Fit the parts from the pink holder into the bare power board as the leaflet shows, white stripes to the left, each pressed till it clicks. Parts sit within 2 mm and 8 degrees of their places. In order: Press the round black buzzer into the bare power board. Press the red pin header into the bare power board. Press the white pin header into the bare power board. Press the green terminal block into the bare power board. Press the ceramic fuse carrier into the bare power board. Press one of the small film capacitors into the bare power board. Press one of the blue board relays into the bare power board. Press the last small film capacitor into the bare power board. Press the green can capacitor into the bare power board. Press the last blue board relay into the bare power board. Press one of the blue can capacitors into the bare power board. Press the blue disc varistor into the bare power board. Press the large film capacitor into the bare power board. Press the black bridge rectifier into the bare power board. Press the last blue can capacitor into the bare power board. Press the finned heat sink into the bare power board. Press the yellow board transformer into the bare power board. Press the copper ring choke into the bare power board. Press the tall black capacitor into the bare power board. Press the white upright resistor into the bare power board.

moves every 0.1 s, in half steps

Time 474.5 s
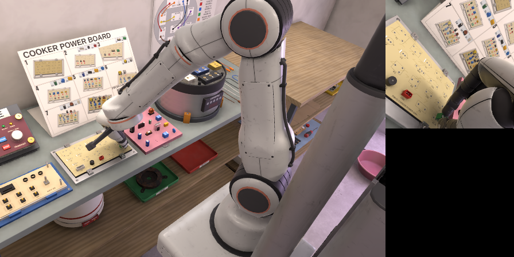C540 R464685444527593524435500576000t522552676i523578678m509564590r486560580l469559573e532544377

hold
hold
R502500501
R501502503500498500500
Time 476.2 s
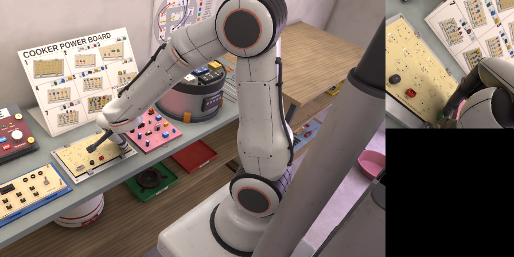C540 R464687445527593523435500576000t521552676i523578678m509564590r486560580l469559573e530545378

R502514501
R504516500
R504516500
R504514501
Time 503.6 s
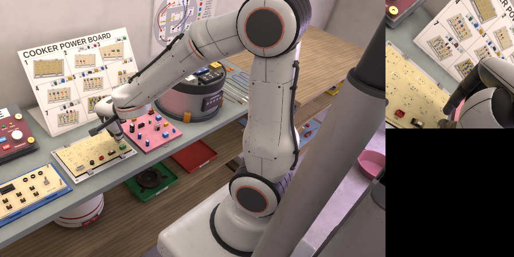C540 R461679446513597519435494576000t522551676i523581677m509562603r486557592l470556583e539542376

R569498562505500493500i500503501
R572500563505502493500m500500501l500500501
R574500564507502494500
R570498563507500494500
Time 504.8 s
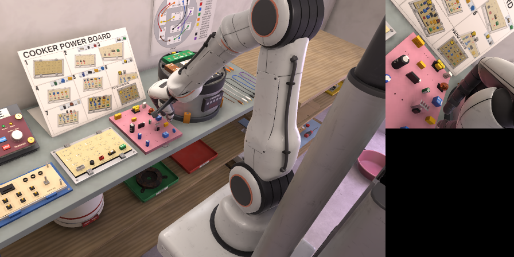C540 R500681483523593527434494575003t522549677i523584678m509562605r486557594l470556584e545543385

R502524501
R503516499
R501508498
hold
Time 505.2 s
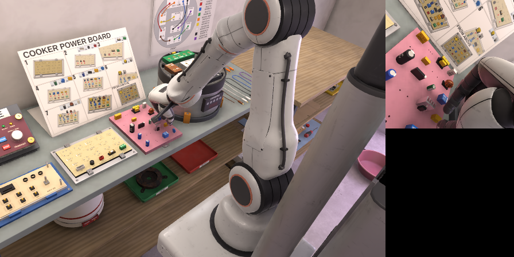C540 R500685483524593528435494575003t522549677i523584678m509562605r486557594l470556584e543544388

hold
hold
R501502498
R501506498
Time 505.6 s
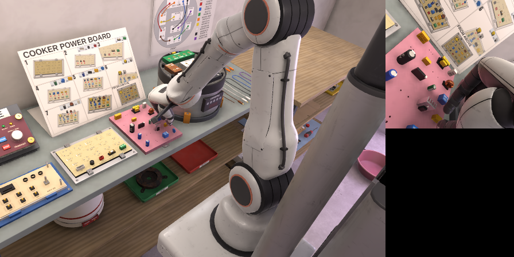C540 R500685483524593528435494575003t522549677i523584678m509562605r486557594l470556584e543544388

R500512500
R500516500
R501514498
R501508498
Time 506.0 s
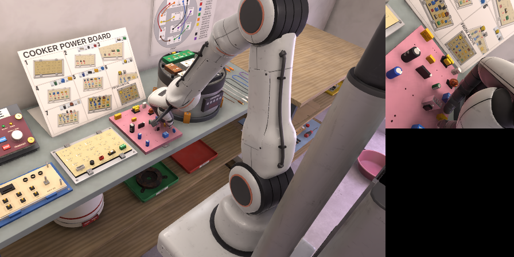C540 R500688483524593528435494575003t522549677i523584678m509562605r486557594l470556584e542545391

hold
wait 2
Rt500506500i500495500
hold
Rt499506500i500494500
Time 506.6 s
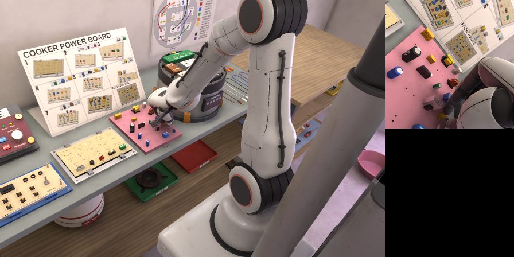C540 R500689483524593528435494575000t522553677i523581679m509562605r486557594l470556584e541545391

Rt499501500i500497500
Rt500506498i501493498m500500499r500500499l500500499
Rt501513495i502487495m500499495r500500496l501500496
Rt502517494i503484494
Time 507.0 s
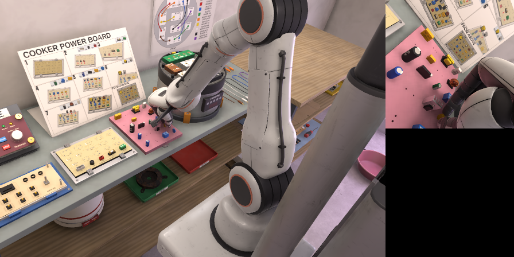C540 R500689483524593528435494575000t521554677i523579678m509562604r486557592l470556583e541545391

Ri503485494m500500495r500500496l501501496
Rt502517494i503484494m500500495r500500496l501501496
Rr500500496
Rm500500496r500501496l500501497
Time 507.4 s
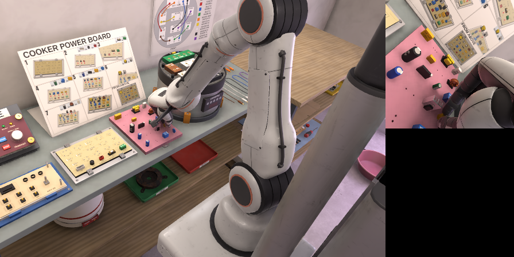C540 R500689483524593528435494575000t522555676i523578678m509562597r486557587l470557578e541545391

Rt502516495m500500496r500501496l500501497
hold
R503494499m500500496r499501496l500501497
R503484499
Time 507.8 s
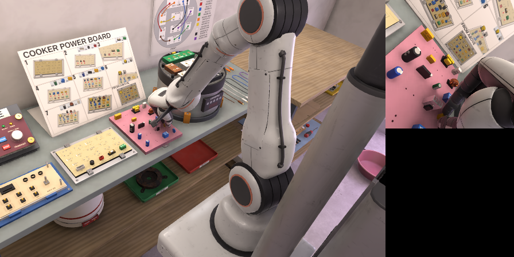C540 R500688483524593528435494575000t522555677i523578678m509562593r486558582l470558574e542545391

R500470500m500501497r499502498l500501498
R500454500
R497450497m500502498r500502499l500501499
R490462488
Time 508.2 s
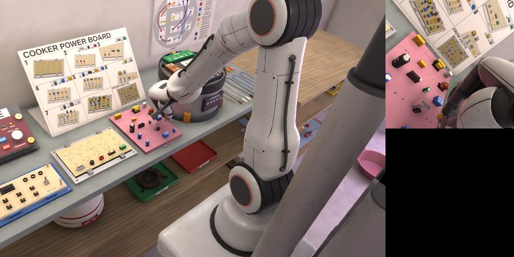C540 R500680483524593528435494575000t522555677i523578678m509563590r486560580l469559572e545543384

R474478478
R459492466
R444498451
R431500440500502500500
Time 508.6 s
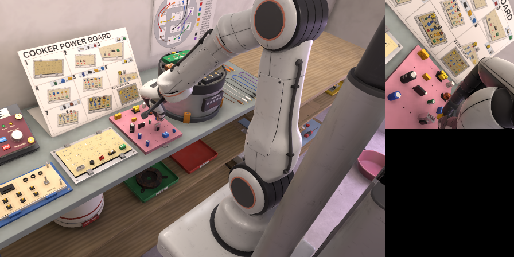C540 R491677475524593528435494575000t522555677i523578678m509564589r486560580l469560572e545542380

R424500435
R424500435499500502500
R423500437
R425500438
